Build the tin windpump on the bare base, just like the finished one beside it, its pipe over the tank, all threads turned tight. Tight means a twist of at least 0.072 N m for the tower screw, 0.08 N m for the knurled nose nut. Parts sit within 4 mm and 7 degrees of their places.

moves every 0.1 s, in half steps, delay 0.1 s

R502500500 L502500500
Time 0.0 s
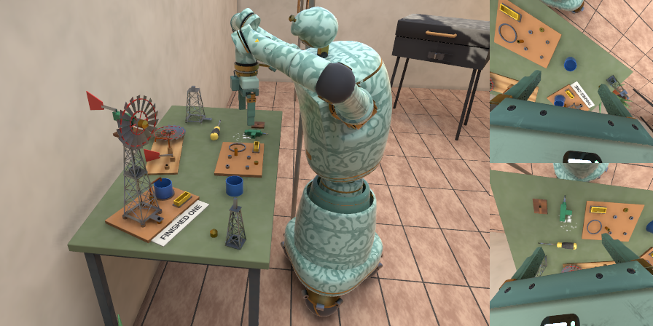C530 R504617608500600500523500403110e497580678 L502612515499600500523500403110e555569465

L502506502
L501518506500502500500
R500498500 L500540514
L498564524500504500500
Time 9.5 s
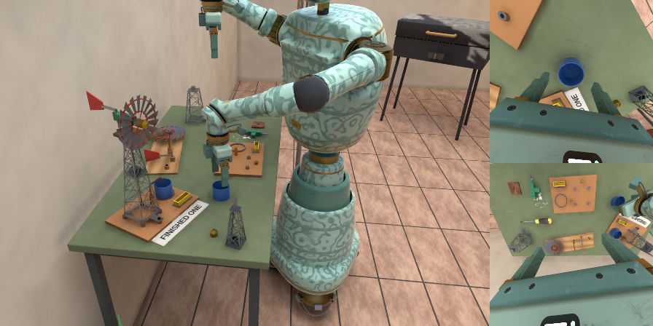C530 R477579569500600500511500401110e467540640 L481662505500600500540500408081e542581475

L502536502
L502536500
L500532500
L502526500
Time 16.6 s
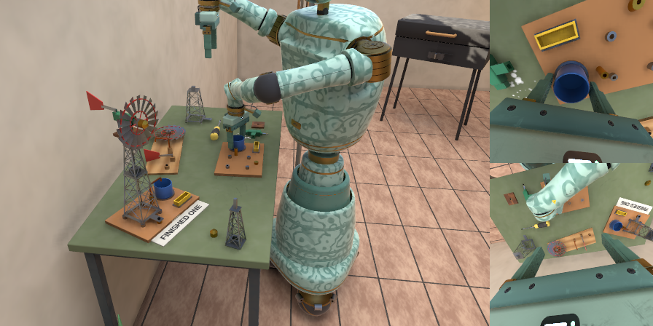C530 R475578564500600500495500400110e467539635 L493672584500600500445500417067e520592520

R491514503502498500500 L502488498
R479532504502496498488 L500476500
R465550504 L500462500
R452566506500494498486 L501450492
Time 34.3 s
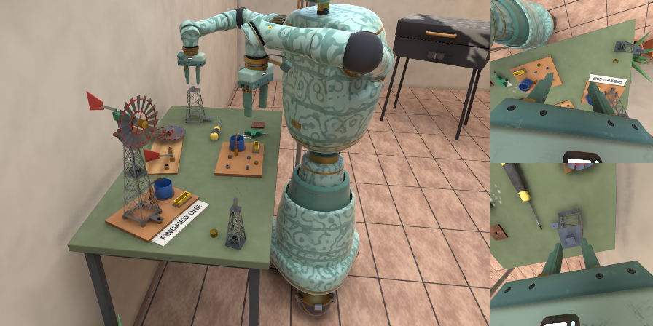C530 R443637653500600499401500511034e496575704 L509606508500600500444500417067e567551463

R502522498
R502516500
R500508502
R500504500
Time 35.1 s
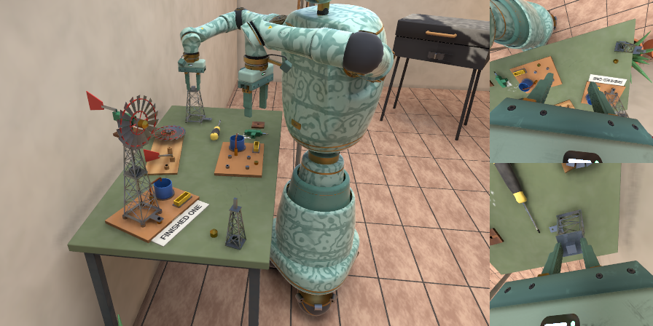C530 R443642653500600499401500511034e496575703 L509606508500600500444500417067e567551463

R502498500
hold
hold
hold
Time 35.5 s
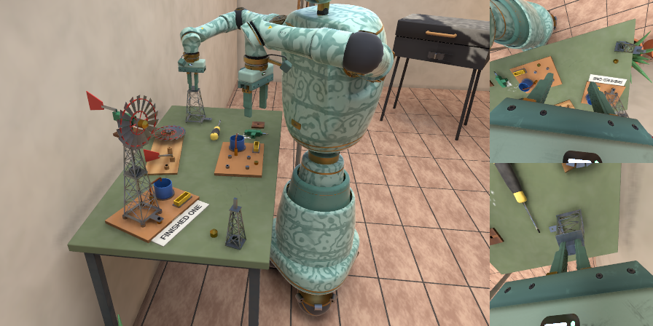C530 R443641653500600499401500512016e496575703 L509606508500600500444500417067e567551463

hold
hold
R500498500
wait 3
R500490500
R500480498
R501468494
R504456487
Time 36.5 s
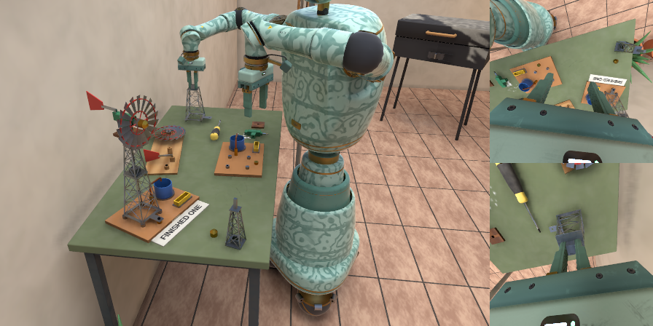C530 R443638652500600499401500512016e496575703 L509606508500600500444500417067e567551463

R506448466
R510446445
R515448423
R520452408500498500500
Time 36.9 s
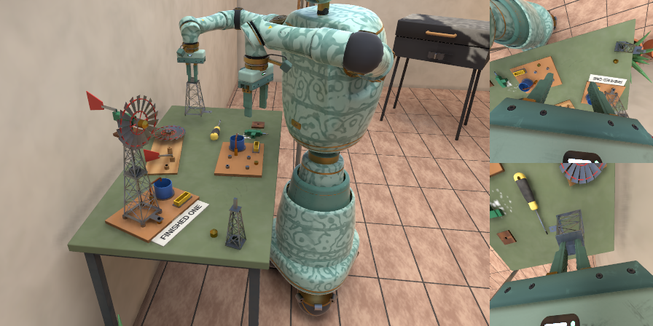C530 R446627642500600500401500511016e490576700 L509606508500600500444500417067e567551463

R523456401e441496453
R528460399498498500500e442494447
R531462400498498500500
R535466401
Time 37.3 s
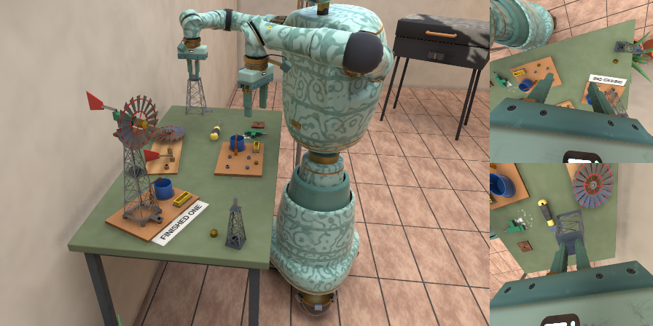C530 R451619621500600500401500510016e478575689 L509606508500600500444500417067e567551463

R540468399500498500500
R542470400
R546474400498498500500
R548478401498498500500
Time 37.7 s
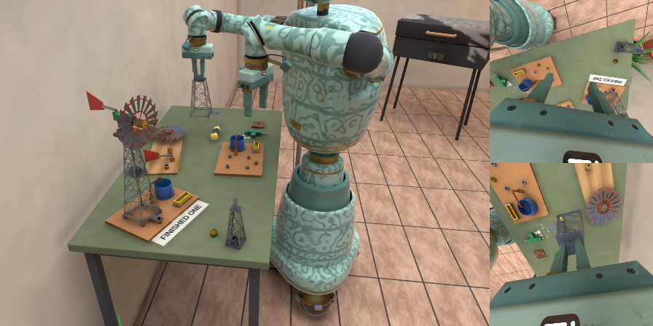C530 R460612601500600500400500509016e467573672 L509605508500600500444500417067e567551463

R549482403
R551484403500498500500
R555490402
R559496403498498500500
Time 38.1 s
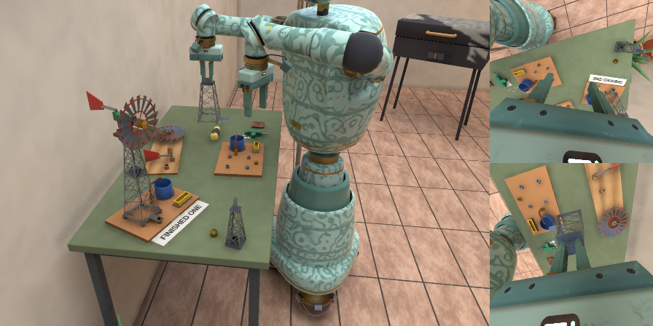C530 R471609580500600501400500508016e460572650 L509606508500600500444500417067e567551463

R561502407
R562510409
R565522416e508524396
R568536424e512534405
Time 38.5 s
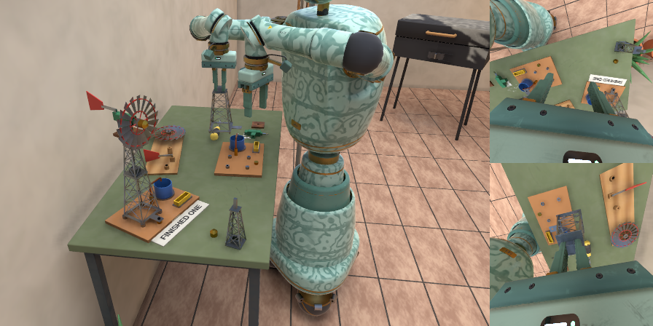C530 R484611561500600500400500507016e459574627 L509606508500600500444500417067e567551463

R563552442e515544425
R553568462
R536570480500500500500
R523566494
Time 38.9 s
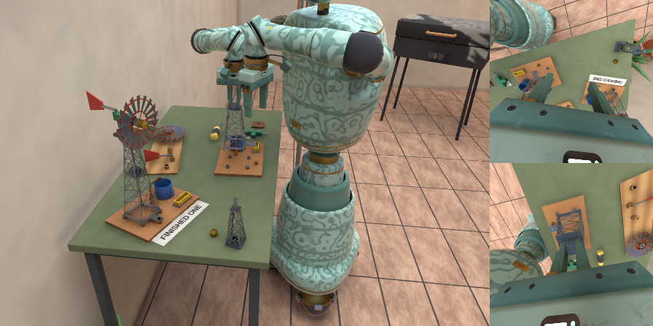C530 R496624552500600500400500507016e462583615 L509606508500600500444500417067e567551463

R512548500
R506530503
hold
R500504502
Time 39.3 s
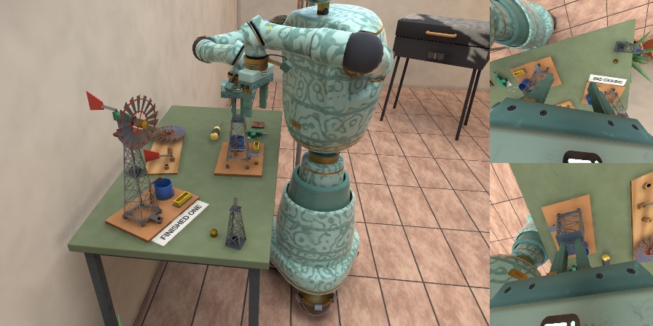C530 R497631552500600500400500507016e463588615 L509606508500600500444500417067e567551463

hold
hold
hold
R502502500
R502506502
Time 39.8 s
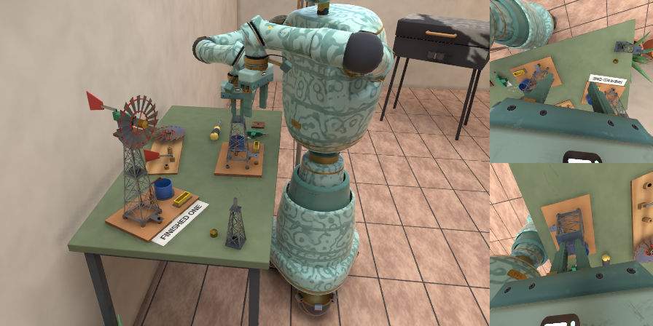C530 R497632552500600500400500507016e463588615 L509606508500600500444500417067e567551463

R502512502
R502514502
R502510502
R502506500
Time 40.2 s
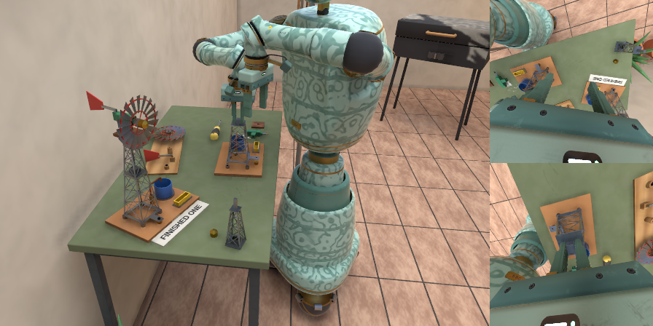C530 R497635553500600500400500507016e463590616 L509606508500600500444500417067e567551463

hold
R500500500
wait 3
R502500502
R502502502500498502500
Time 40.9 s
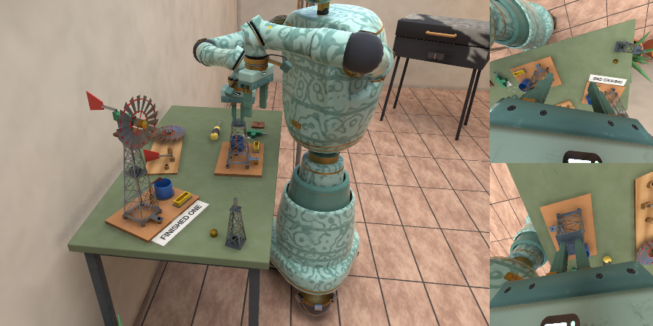C530 R497635552500600500400500507016e463590616 L509606508500600500444500417067e567551463

R502504502
R502506502
R502508502
R500508500
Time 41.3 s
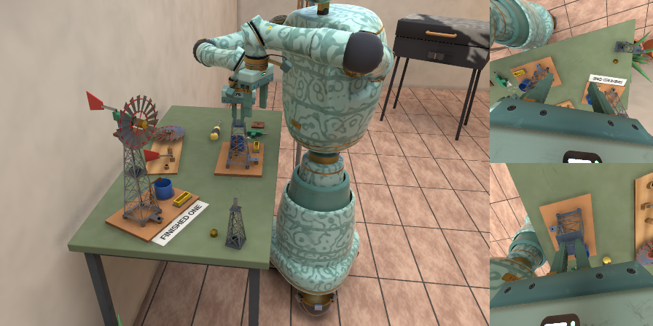C530 R497636553499600500400499506016e463591616 L509606508500600500444500417067e567551463

R500508500
R500508500
hold
hold
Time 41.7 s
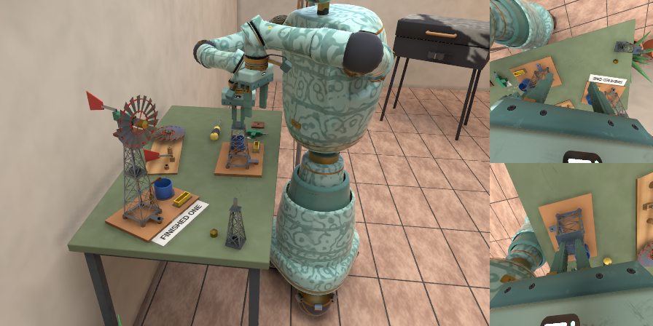C530 R497638553500600500400500506016e463592616 L509605508500600500444500417067e567551463

hold
R502504500500500500511
hold
hold
hold
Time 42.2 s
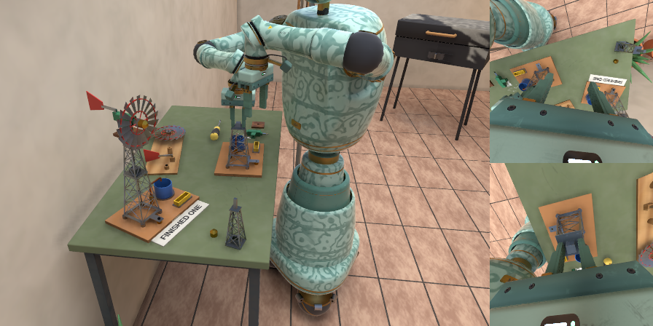C530 R497638553500600500400500506026e463592616 L509606508500600500444500417067e567551463

R502498502
R502492502
R498478500
R494460497
R479456494504494503500e497470493
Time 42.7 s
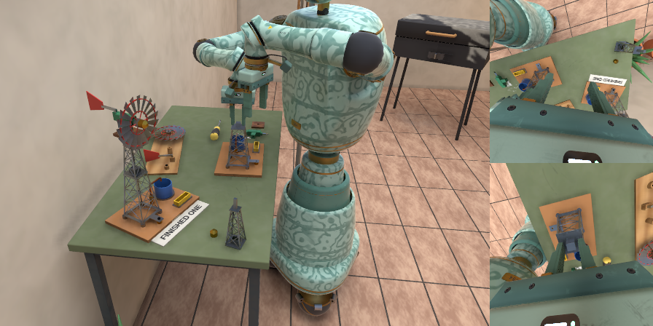C530 R497634552500600500400500506027e462589616 L509606508500600500444500417067e567551463

R457464489506488503500e497464493
R436486483510480504497e497462493
R417506478511472506500e500466490
R409524476511470506497e502478486
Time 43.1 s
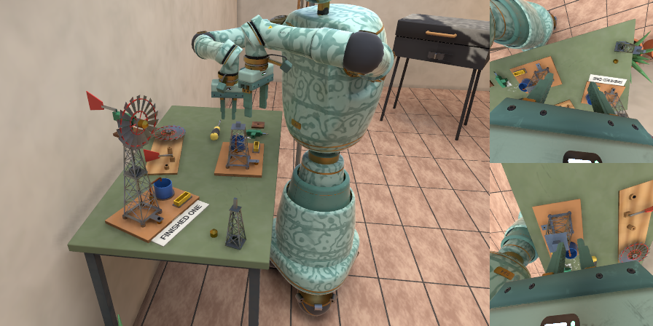C530 R484630549497600506400497492024e462582614 L509606508500600500444500417067e567551463

R407538476509468506500e505492483
R410550478508470503500
R412556481506472501500
R415560485504474501497
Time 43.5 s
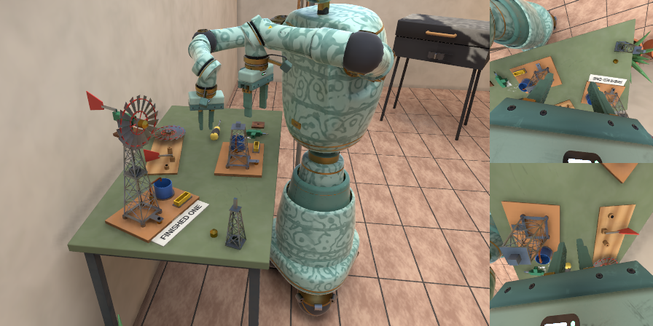C530 R465640544494599511404497471021e463581610 L509606508500600500444500417067e567551463

R415564487502474500500
R416566492500474498500
R416566494500476498500
R419564496498478498500
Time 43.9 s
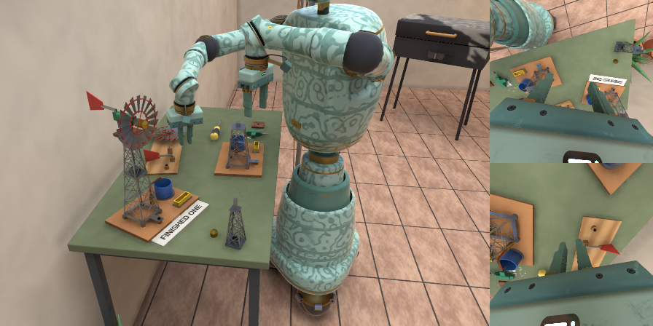C530 R447653541494599512411500454018e466587605 L509606508500600500444500417067e567551463

R425558499496480497500
R441546502496484497500
R459530501496490499500
R478516500
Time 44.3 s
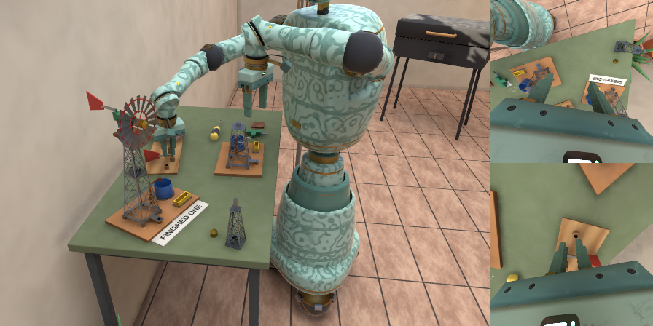C530 R434663541495599509417501445018e471592599 L509606508500600500444500417067e567551463

R492508501498498502500
hold
hold
hold
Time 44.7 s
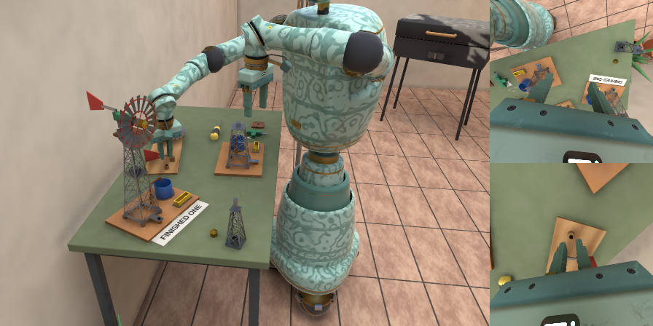C530 R433664541495600508417500444018e471593598 L509606508500600500444500417067e567551463

hold
R500504500
R500512500
R502522500
R502530500
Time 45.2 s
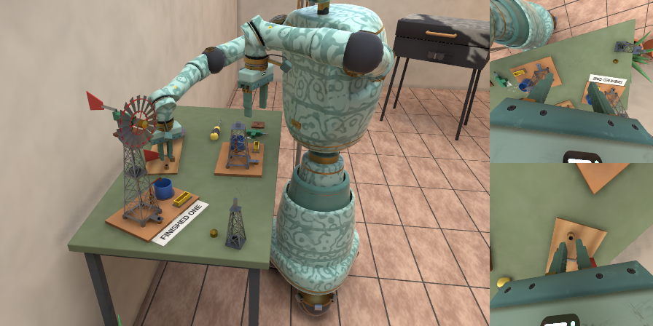C530 R433667541495600508417500444018e472594597 L509606508500600500444500417067e567551463

R502532500
R502528500
R502520500500498500500
R502512500
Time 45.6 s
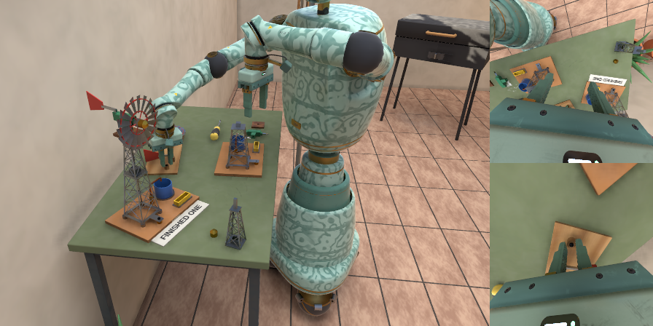C530 R433673541495600508417500444018e475598595 L509606508500600500444500417067e567551463

R500504500
hold
hold
R500498500500500500482
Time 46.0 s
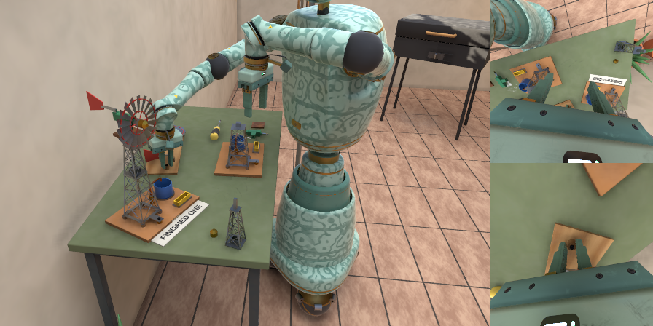C530 R433674541495600508417500444018e475598594 L509606508500600500444500417067e567551463

hold
hold
hold
hold
hold
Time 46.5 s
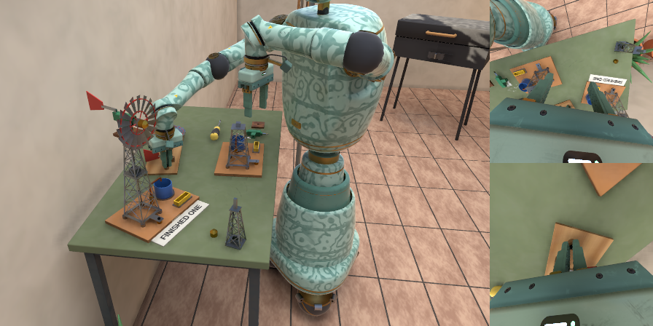C530 R433673541495600508417500444008e475598594 L509606508500600500444500417067e567551463

R502494500 L503500492
R502486500 L505500481
R506472499 L510502463
R517462497500496500500 L515502450
R539458488500490498500 L516504442
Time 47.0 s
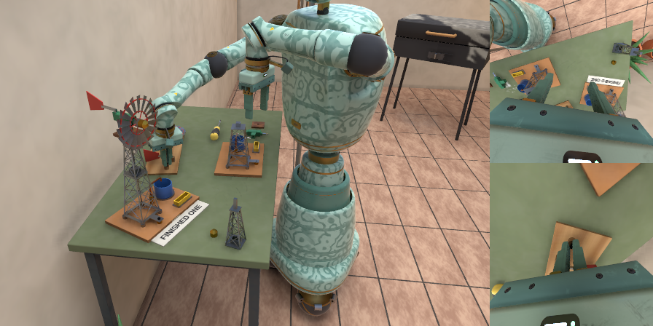C530 R434670541494600508418500443008e472595598 L510606503500600500444500417067e572553460

R562460482500484498500e479484527 L516504444
R582466473500478498500 L513502458
R595468468500476498500 L509500473
R601472465500474498500 L504500487
